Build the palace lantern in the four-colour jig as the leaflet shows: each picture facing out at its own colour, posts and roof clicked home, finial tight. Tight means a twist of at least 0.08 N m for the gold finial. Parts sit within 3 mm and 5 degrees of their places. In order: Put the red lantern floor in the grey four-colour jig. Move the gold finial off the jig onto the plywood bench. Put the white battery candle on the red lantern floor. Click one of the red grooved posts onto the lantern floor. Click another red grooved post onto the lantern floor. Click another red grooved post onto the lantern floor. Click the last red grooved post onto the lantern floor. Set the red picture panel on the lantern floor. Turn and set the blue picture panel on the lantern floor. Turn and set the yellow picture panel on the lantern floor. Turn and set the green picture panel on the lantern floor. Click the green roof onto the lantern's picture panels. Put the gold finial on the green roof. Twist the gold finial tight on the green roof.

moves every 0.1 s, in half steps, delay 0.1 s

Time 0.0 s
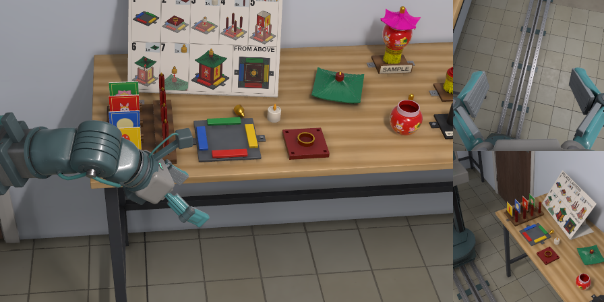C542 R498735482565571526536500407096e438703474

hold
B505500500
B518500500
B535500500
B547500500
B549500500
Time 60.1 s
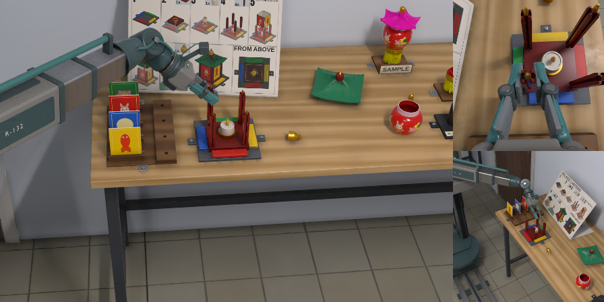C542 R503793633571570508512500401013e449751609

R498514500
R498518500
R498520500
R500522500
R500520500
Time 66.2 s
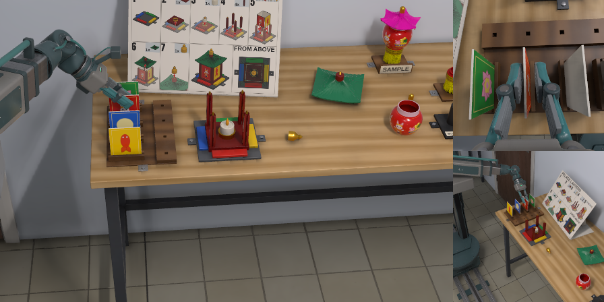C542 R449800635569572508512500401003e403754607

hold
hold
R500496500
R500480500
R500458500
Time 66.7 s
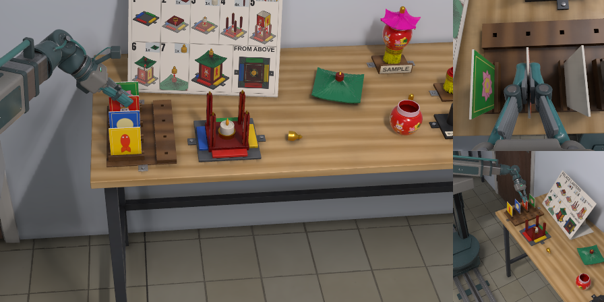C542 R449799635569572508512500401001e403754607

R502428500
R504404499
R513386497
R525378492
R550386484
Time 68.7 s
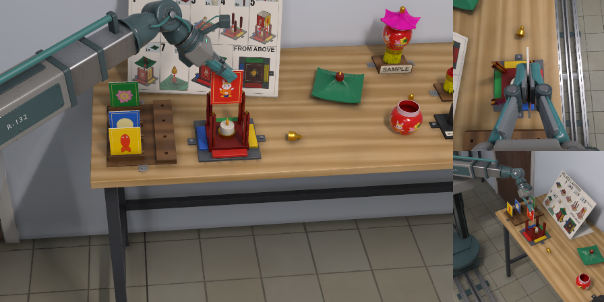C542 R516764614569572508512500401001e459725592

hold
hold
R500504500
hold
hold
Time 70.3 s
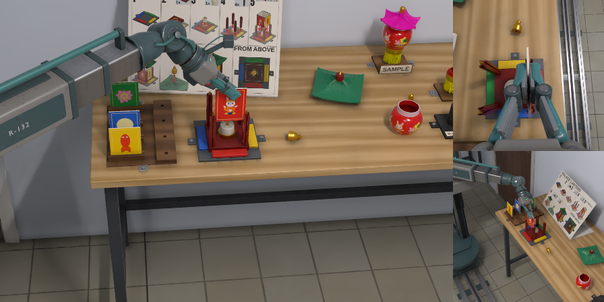C542 R517779614569572508512500401001e460737592

R500580500
R500574500
R500560500
R500546500
R500532500
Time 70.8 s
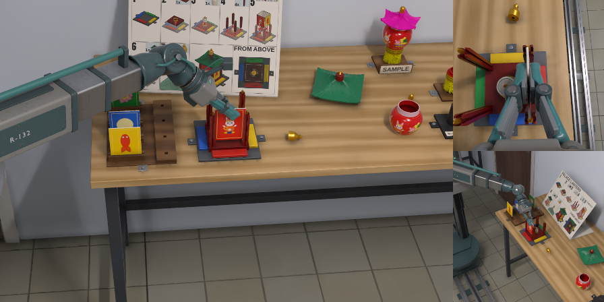C542 R517793614569572508512500401001e460749592

R500520500500500500512
hold
hold
R498502500
hold
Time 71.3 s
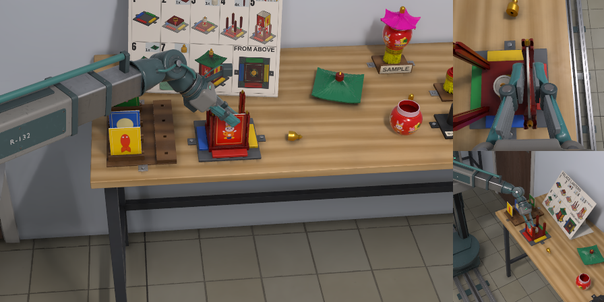C542 R517796614569572508512500401018e460751592

hold
R500500500
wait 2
R498476500500500502500
R489448501499500506500
R464422503498500516500
R435410504497500526508
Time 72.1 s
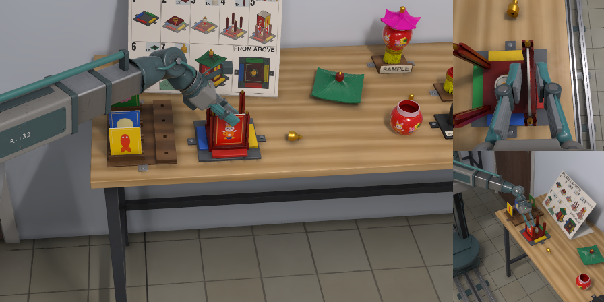C542 R516791614568573508512500401018e460745592

R401420508497500536500
R378438510496500540500
R361460510495500542500
R352478512495500542500
R351494511495500544500
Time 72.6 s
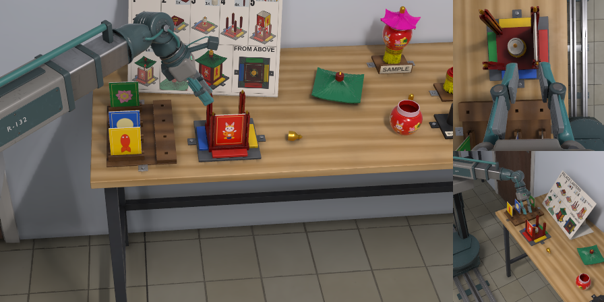C542 R491777616545589506512500401026e449728594

R349506511495500544500
R351520511493500544500
R353532510495500544500
R363554510495500544500
R380574508495500542500
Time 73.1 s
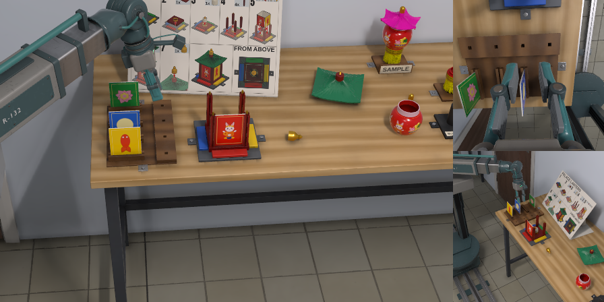C542 R464780618520598502512500401026e438727596

R412588506495500534500
R445592505495500526500
R473578501
R487556501
R496530499
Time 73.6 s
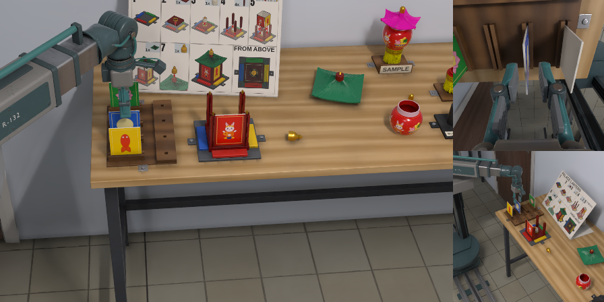C542 R450796619501600500512499401026e436739598

R498514500
hold
hold
hold
R500500500502500500474
hold
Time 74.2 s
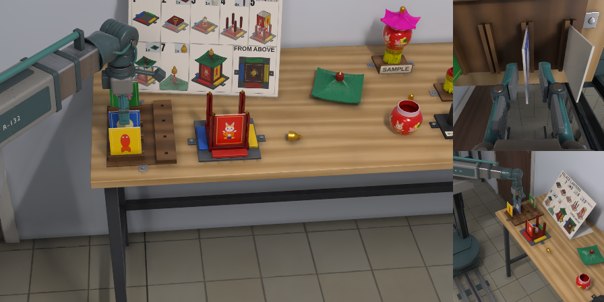C542 R449799619500600500512500401026e436741598

hold
R500500500500500500500
hold
hold
R500496500
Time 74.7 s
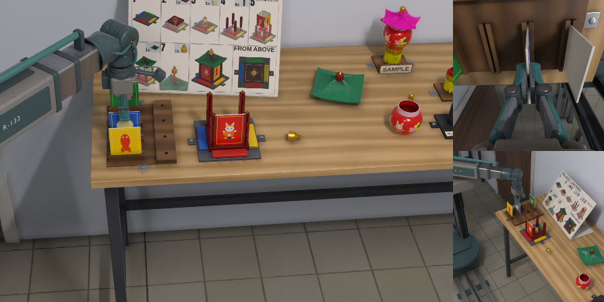C542 R449799619500600500512500401002e436741598

R500480500
R500458500
R502430500
R508406500
R524390502
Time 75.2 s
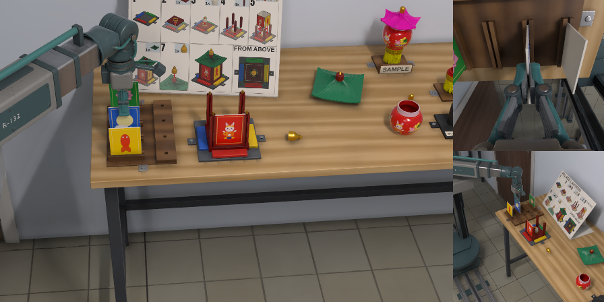C542 R449792619500600500512500401001e436733598

R543386503500502500500
R573404504500516500500
R597428506500534500500
R612452508498564500500
R613464508498588500500
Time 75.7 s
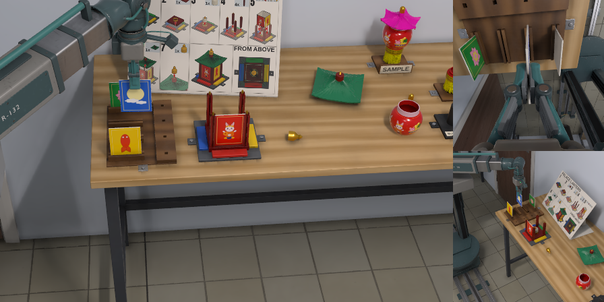C542 R464771620500600500496500400001e449718600

R612468508498606500500
R608468507500614500500
R608470507500618500500
R608470507500618500500
R606472506500614500500
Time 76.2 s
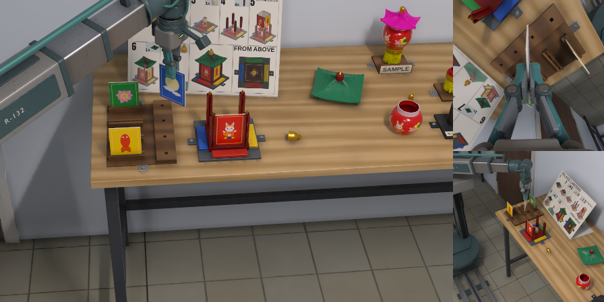C542 R486765622499600500426500432001e469712604

R600476505500608500500
R585490505500588500500
R567506505499566498500
R543520503499540498500
R522524502
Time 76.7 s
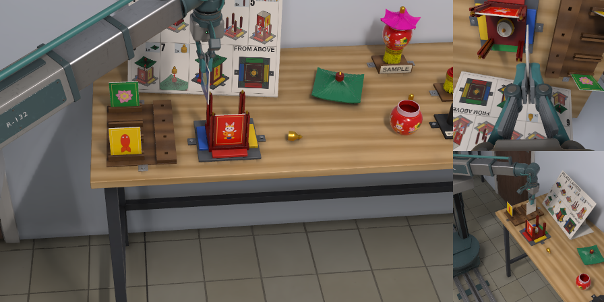C542 R502763623500600500402500482001e485710606

R508518500
hold
hold
hold
R500504502
R498510501
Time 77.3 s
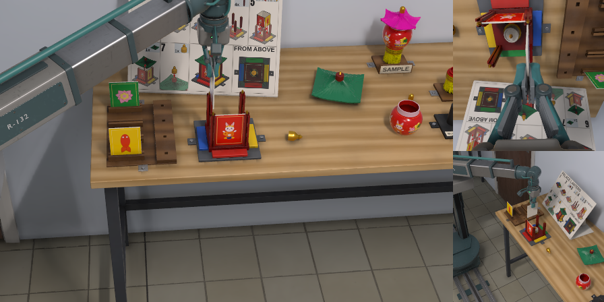C542 R504766623500600500401500488001e485712606

R498516501
R498522500
R500526500
R500534500
R500546500
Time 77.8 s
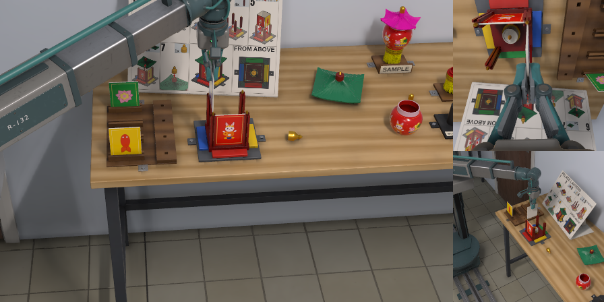C542 R503770623500600500401500488001e485716606

R500560500
R500574500
R500582500
R500582500
R500574500
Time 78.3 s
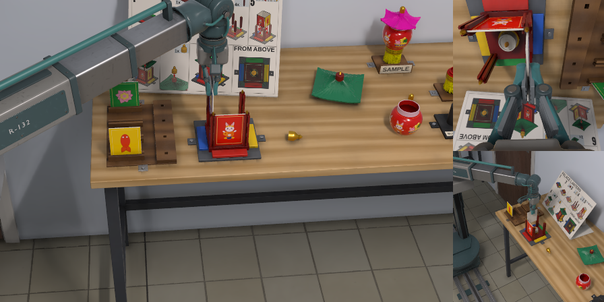C542 R504783623500600500401500487001e485729606

R500558500
R500546500
R500530500
R500522500500500500512
hold
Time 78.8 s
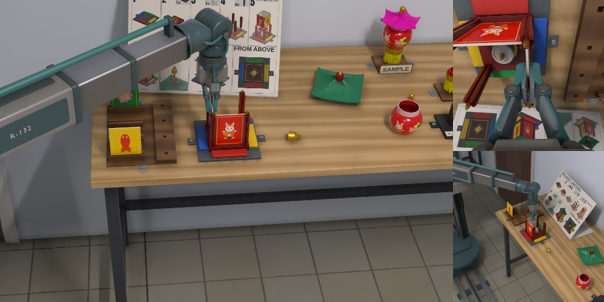C542 R504794623500600500401500487001e485737606

hold
hold
hold
hold
R500476500500504500500
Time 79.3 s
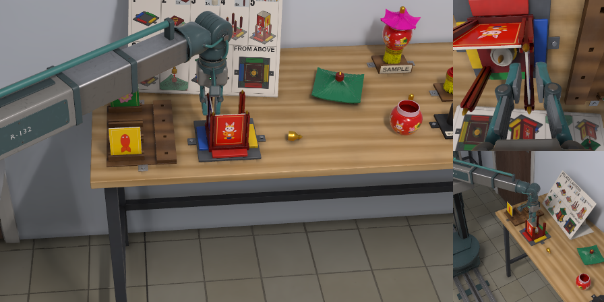C542 R504795623500600500401500487018e485737606

R498448500500512500500
R489412495500532500500
R475392492500554500508
R447392480500574500500
R421412469500584500500
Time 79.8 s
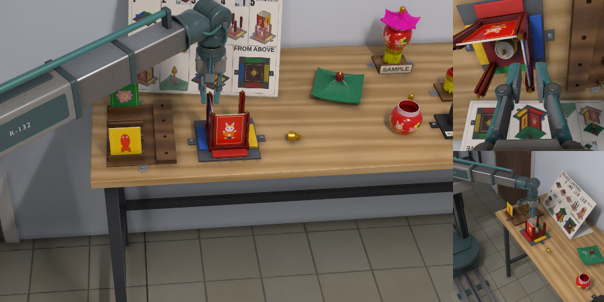C542 R501781622500600500400500507018e482723605

R395454459500588500500
R380492453500588500500
R372522451501588502500
R370534450501588502500
R370542450500588502500
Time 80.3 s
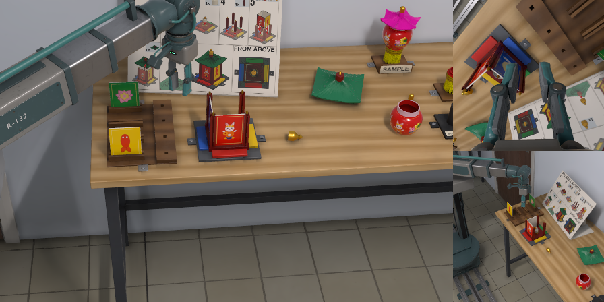C542 R479775614500600500423500563026e460721595

R374546451500588500500
R383562456500588500500
R397576459500584500500
R425586470500568502500
R453586482500548502500
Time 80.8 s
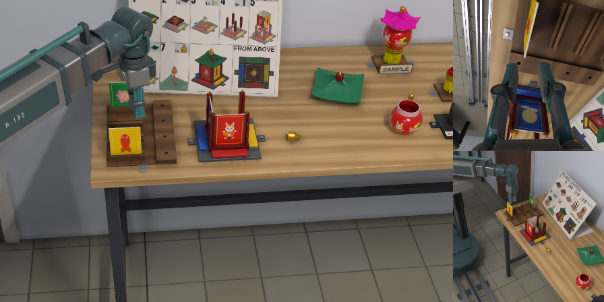C542 R455787605501600500473500596026e438732585

R477572492
R490552498
R496528499
hold
hold
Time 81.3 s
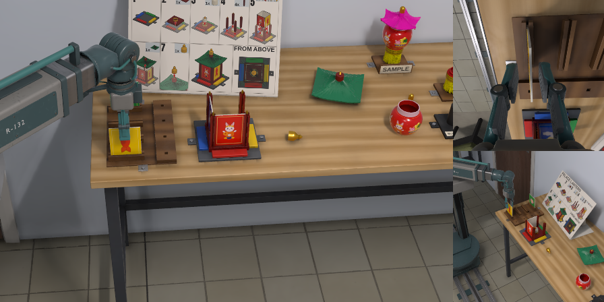C542 R451799603500600500488500599026e436741583

hold
R502500500500500500474
hold
hold
R500500500
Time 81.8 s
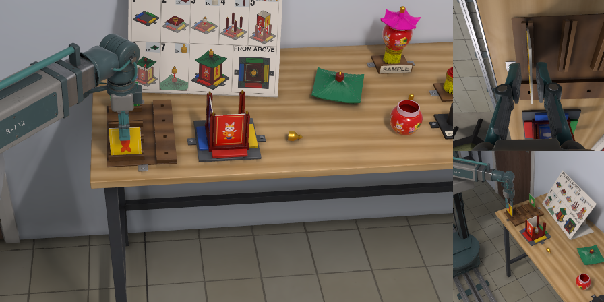C542 R451799603500600500488500599007e436741584

hold
hold
R500498500
R500480500
R500456500
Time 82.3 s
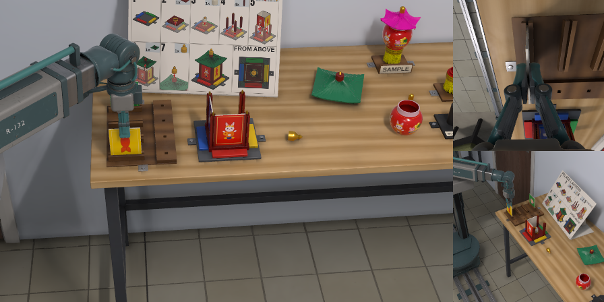C542 R451798603500600500488500599001e436740584

R502424500500490500500
R506398501500476500500
R515380504500458500500
R529374507500442500500
R558386517500432500500
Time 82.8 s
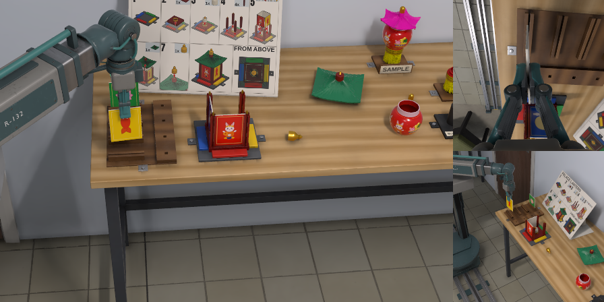C542 R453778604500600500469500595001e438724584

R584408526500428500500
R611438535500426500500
R626462539500426500500
R636478541500426500500
R638484542500426500500
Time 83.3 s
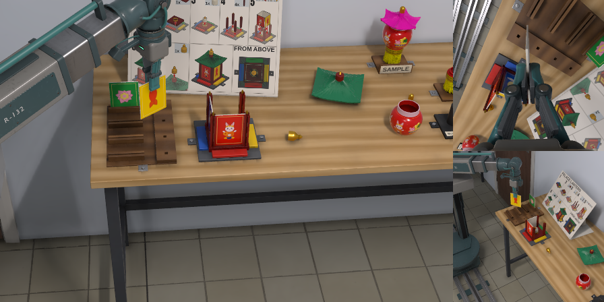C542 R474765610499600500426499568001e458713592

R638486542500426498500
R638484542500426498500
R636484541500426498500
R636484541500428498500
R634488541500430498500
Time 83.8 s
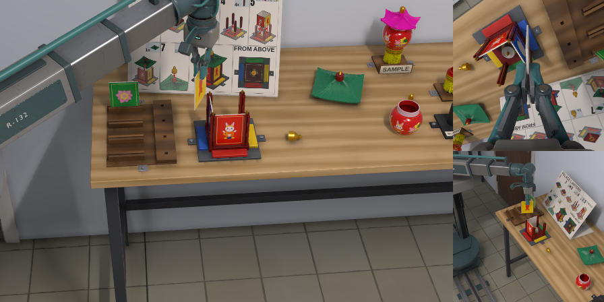C542 R502762619499600500403499522001e484709602

R628492539500434498500
R609504532500448498500
R586516526500466500500
R554524516500482500500
R527526507
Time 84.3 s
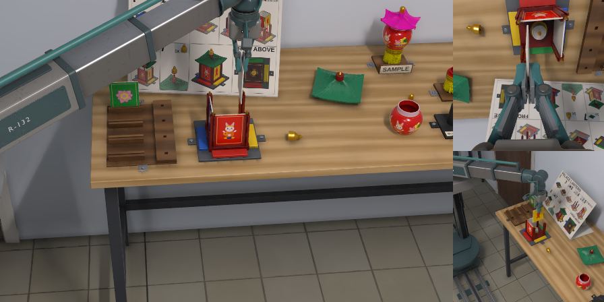C542 R524764625499600500401499488001e505710609

R508518502
hold
hold
hold
R501506502
R501512502
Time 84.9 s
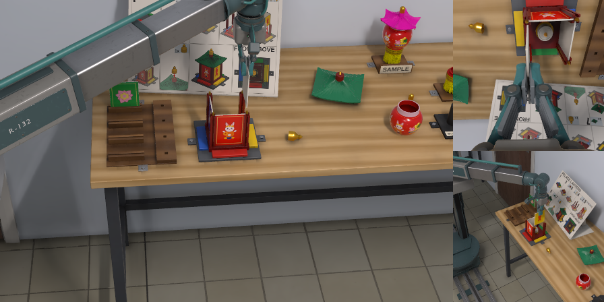C542 R524766625500600500401500488001e505712610

R501518502
R501522502
R500528502
R500534500
R500546500
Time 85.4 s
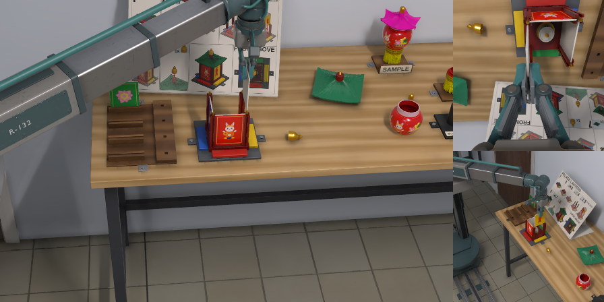C542 R525770626499600500401500488001e506716610

R500558500
R500574500
R500582500
R500580500
R500574500
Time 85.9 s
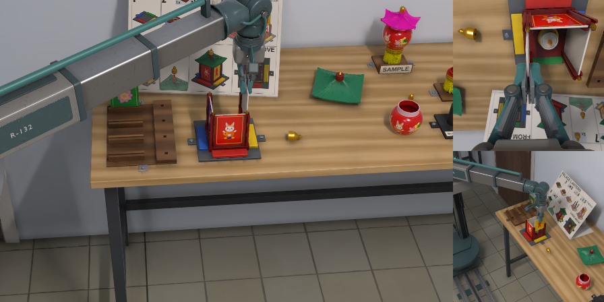C542 R525783626499600500401499488001e506729610

R500560500
R500546500
R500532500
R500522500500500498512
hold
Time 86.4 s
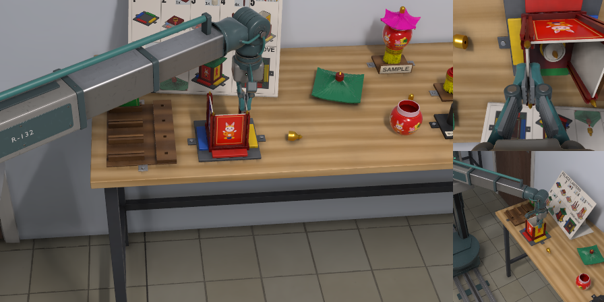C542 R525794626500600500401500488001e505737610

hold
hold
hold
hold
R498474501
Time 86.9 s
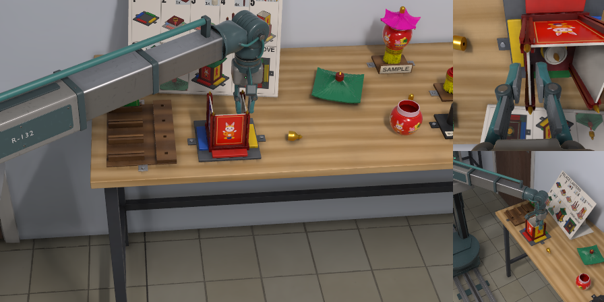C542 R525795626500600500401500488018e505738610

R491446502
R471414509
R447400515500502502508
R416408528500518502500
R392426534500536500500
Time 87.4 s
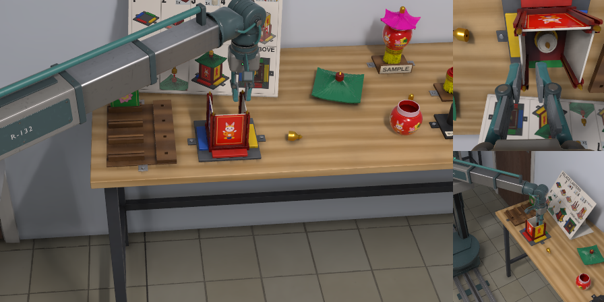C542 R519782627500600500401500488020e499724611

R372452541500554500500
R365470544500568500500
R361484545500576502500
R360488547500580502500
R358490546500580502500
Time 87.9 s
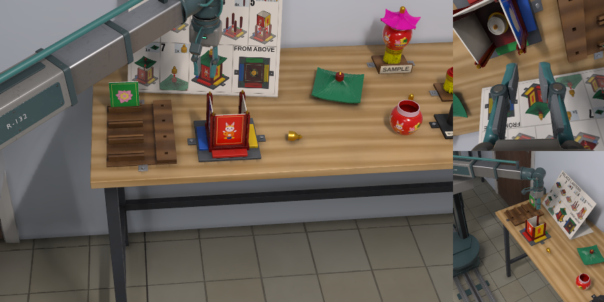C542 R494773636500600500404500529026e474718618

R358490546500580500500
R358496546500580500500
R359502544500580500500
R365522544501582502500
R374548540501582502500
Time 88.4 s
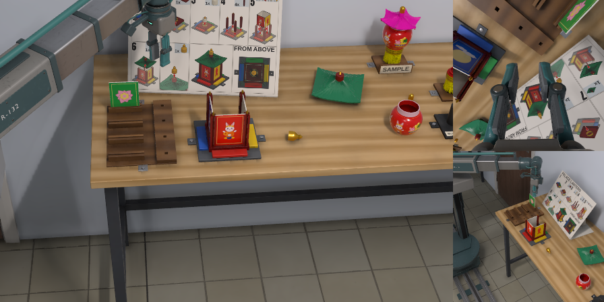C542 R462772646501600500439501580026e448718625

R396580533501580502500
R419604527500576500500
R448612516500562500500
R471606509500544500500
R489582503
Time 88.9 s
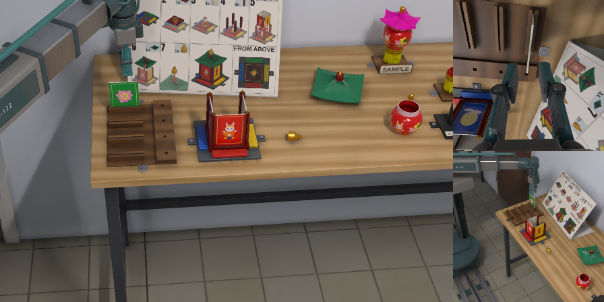C542 R446789651501600499481501598026e435735629

R496556501
R498530500
hold
R500506500
hold
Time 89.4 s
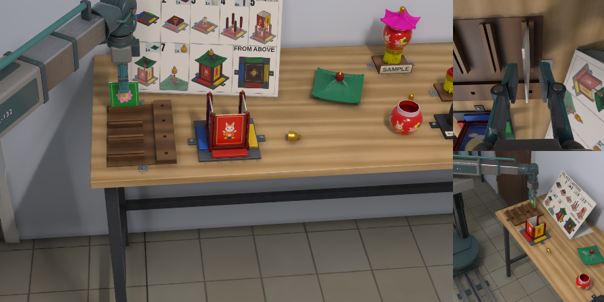C542 R445799651500600500488500599026e434741629

hold
hold
R500498500500500500474
hold
hold
R500500500
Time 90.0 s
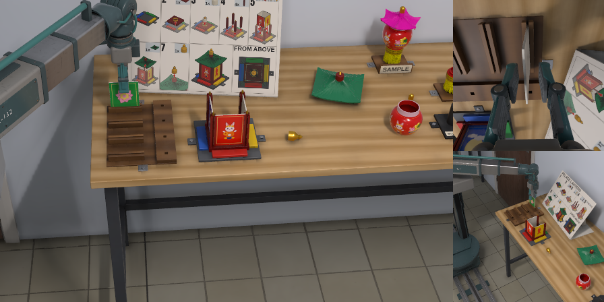C542 R446799651500600500488500599018e434741629

hold
hold
hold
hold
R500490500
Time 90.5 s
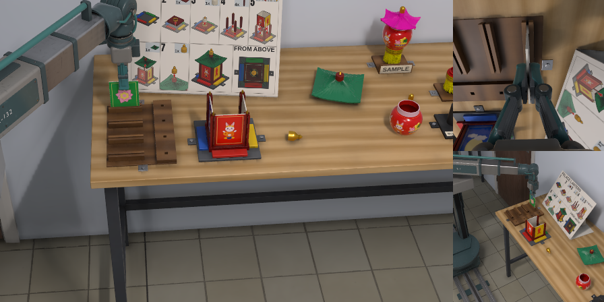C542 R446799651500600500488500599002e434741629

R500468500
R500438500500488500500
R502410499500468500500
R509390498500438500500
R516380496500410500500
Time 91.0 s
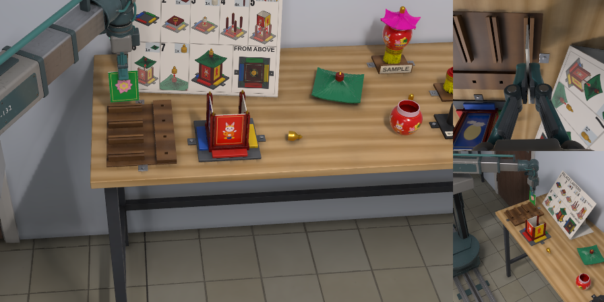C542 R446786651500600500473500596001e435730629

R524378494500388500500
R535382491500378502500
R551388488500374500500
R566398484500372500500
R582412480500372500500
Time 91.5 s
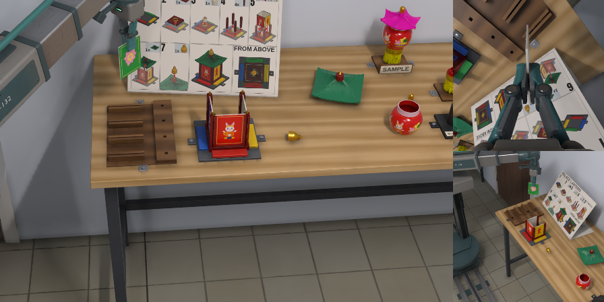C542 R454763649500600500411500546001e442710628

R597432475498372500500
R610452473498374500500
R619472471500372498500
R621490469500372498500
R621504469500372498500
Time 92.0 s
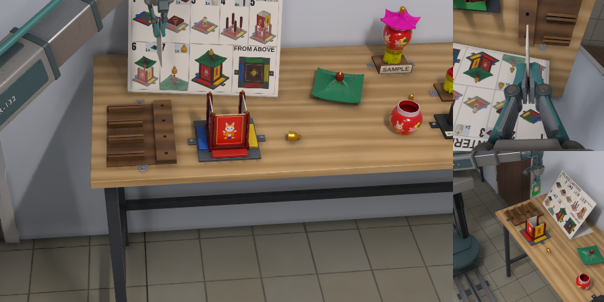C542 R475753644500600500409500459001e461701624

R621512469500372498500
R621518469500372500500
R621522469500374500500
R619528471500376498500
R608536474500392498500
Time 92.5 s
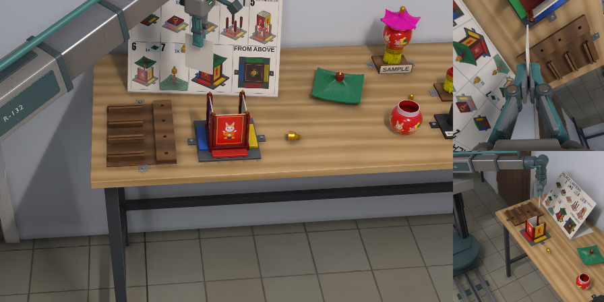C542 R500756638499600500474500403001e484704620

R588546477500418498500
R562548483500448498500
R535542491
R516532496498488500500
R504518499498496500500
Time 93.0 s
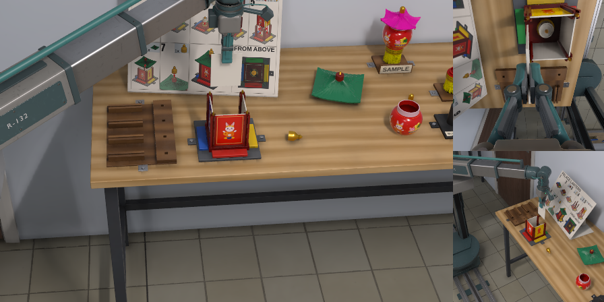C542 R513765635500600500512500401001e495711618

hold
hold
hold
R500504500
R500508502
R500516502
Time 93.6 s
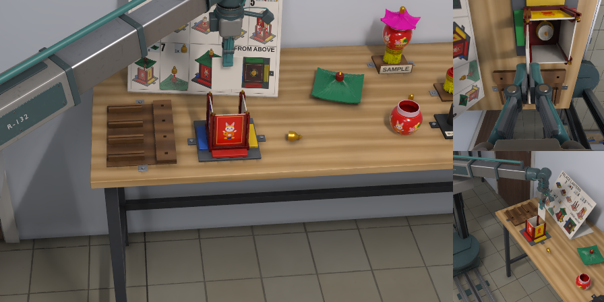C542 R513766635500600500513500401001e495713618

R500520502
R500528500
R500534500
R500546500
R500558500
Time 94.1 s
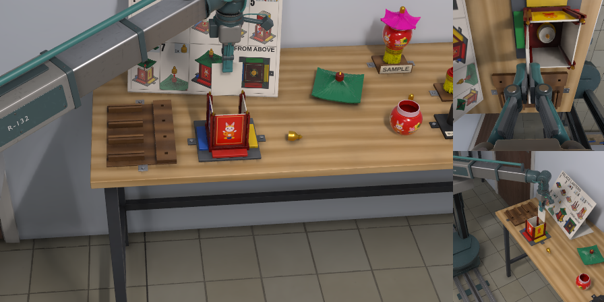C542 R513772635500600500513500401001e495718618

R500574500
R500582500
R500580500
R498574500
R498560500
